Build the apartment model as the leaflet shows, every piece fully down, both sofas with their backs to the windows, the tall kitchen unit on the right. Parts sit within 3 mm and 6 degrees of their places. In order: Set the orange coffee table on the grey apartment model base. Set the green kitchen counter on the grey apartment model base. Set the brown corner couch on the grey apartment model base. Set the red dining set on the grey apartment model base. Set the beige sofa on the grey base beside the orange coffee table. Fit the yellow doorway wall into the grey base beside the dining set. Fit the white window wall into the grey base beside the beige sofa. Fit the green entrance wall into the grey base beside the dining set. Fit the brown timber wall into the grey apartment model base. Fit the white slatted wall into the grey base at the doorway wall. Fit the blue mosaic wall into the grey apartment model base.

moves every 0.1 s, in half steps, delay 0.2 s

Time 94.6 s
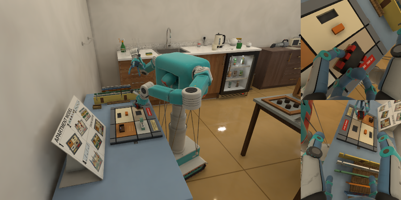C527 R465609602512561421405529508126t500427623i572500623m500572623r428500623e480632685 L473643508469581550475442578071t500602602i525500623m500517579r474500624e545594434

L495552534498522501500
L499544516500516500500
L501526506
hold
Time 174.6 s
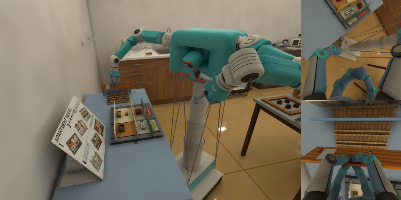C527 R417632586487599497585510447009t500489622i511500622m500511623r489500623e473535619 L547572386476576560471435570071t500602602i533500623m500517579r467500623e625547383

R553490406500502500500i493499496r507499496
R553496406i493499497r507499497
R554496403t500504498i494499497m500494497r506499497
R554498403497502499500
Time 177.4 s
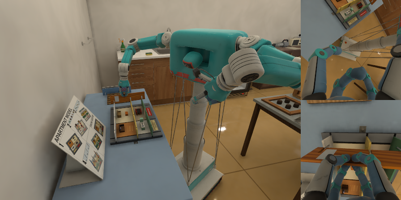C527 R444638536492600496584505446009t500489623i511500622m500511622r489500623e464556604 L547572386476576560471435570071t500602602i533500623m500517579r467500623e625547383

R501526502i496499498m500497499r504499498
R500524500i496498498r504498498
R502522499502500499500t500504498i495498498m500496498r505498498
R501520502i494498497m500495497r506498497
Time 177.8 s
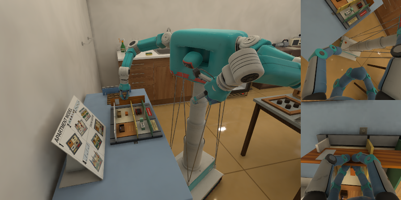C527 R444644536492600496584505446009t500489622i511500622m500511623r489500622e465560603 L547572386476576560471435570071t500602602i533500623m500517579r467500623e625547383

R502516499502500499500i494498497r507498497
Ri494498497m500495497r506498497
R500500500t500505498i494498497r506498497
Ri494498497r507498497
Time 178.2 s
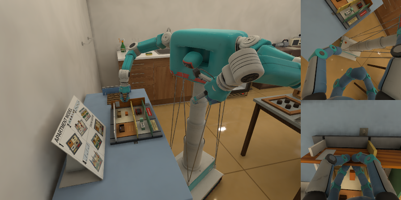C527 R444648536492600498584505446008t500489622i511500622m500511622r489500622e465563601 L547572386476576560471435570071t500602602i533500623m500517579r467500623e625547383

Ri494498497r507498497
R503496501t500504498i494498497r507498497
R503498501501500502500t500503498i495498497r506498497
R501504502i495498497m500496498r505498497
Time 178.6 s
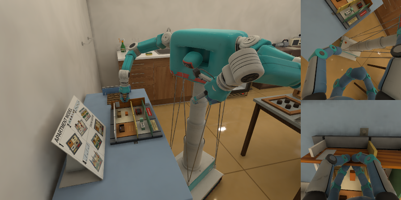C527 R444648536492600498584505446008t500489623i511500622m500511622r489500623e465563601 L547572386476576560471435570071t500602602i533500623m500517579r467500623e625547383

R501506502503500501500i496498498m500497499r505498498
Rt500505498i495498497m500496498r506498497
R502500499500500500500t500506497i492498496m500493497r508498496
R501500497i492498496r508498495
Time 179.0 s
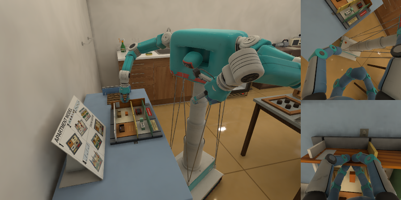C527 R444649536491600499584507446009t500489622i511500622m500511622r489500623e465564600 L547572386476576560471435570071t500602602i533500623m500517579r467500623e625547383

R502500499498500501500t500505498i493498497r508498496
R501502502i493498497m500494497r507498496
R502504504498500501500i493498497r507498497
R502504504496500502500t500504498i494498497m500495497r507498497
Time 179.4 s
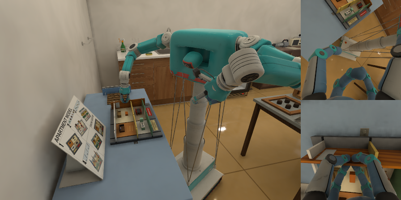C527 R444650536491600498584506446008t500489623i511500622m500511622r490500622e465564600 L547572386476576560471435570071t500602602i533500623m500517579r467500623e625547383

R502502504i495498497m500496498r506498497
R501502502t500503499i496498498m500497499r505498498
Rt500502499i497498499r504498498
R501500502i497498499m500498499r504498498
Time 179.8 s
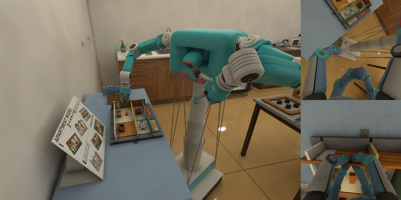C527 R444651536490599496584506446008t500489623i511500622m500511622r489500623e465565601 L547572386476576560471435570071t500602602i533500623m500517579r467500623e625547383

Ri497498499r504498499
Rt500502499i497498499r503498499
Ri497498499r503498499
Rt500501499i499499499m500499499r502499499
Rt500501500i500500499m500499500r500500499
Rt500499500i502500500m500502500r499500500
Rt500497500i503500500m500503500r497500500
Rt500496500i504500500m500504500r496500500
Rt500491500i508500500m500508500r492500500
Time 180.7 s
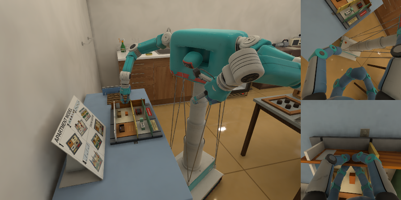C527 R444652536490599496584506446012t500487623i513500622m500513623r487500623e465565601 L547572386476576560471435570071t500602602i533500623m500517579r467500623e625547383

Rt500493500i506500501r492500500
Ri505500501
hold
hold
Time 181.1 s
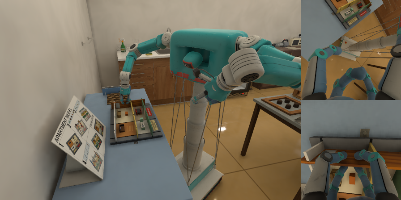C527 R444652536490599497584506446027t500480623i520500623m500520623r480500623e465565601 L547572386476576560471435570071t500602602i533500623m500517579r467500623e625547383

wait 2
R501478502
R498458505
R487448527
R476450555
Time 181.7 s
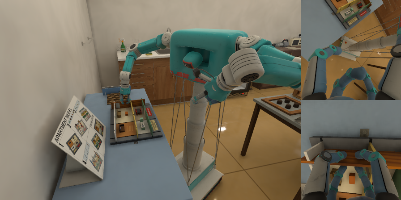C527 R444649536490599497584506446028t500479623i521500623m500521623r478500623e465562602 L547572386476576560471435570071t500602602i533500623m500517579r467500623e625547383

R465466578
R459486592
R455496598
R454496599499498503500
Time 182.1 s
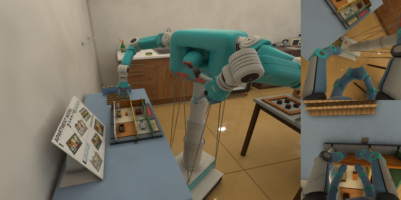C527 R438641549490599497584506446028t500479623i521500623m500521623r478500623e468551611 L547572386476576560471435570071t500602602i533500623m500517579r467500623e625547383

R454496599
R455498598501500502500
R455498601501500502500
R455496601
